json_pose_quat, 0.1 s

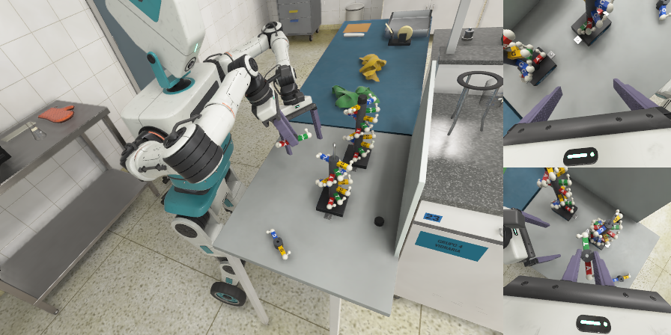R 404 -10 263, 38 12 -92, 29 -96 -1, 28. L 405 145 110, 23 -23 -95, -70 -71 0, 128. Base. Camera 575 -639 780, -34 65 -68, 94 29 -20
{"right": {"position": [0.404, -0.010, 0.263], "rotation": [0.033, -0.969, -0.144, -0.200], "gripper": 0.028}, "left": {"position": [0.405, 0.145, 0.110], "rotation": [0.065, 0.912, -0.376, 0.153], "gripper": 0.128}, "base": [0.000, 0.000, 0.000]}

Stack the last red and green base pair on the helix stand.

{"right": {"position": [0.453, -0.019, 0.278], "rotation": [0.014, -0.976, -0.064, -0.206], "gripper": 0.020}, "left": {"rotation": [0.065, 0.912, -0.376, 0.152]}}
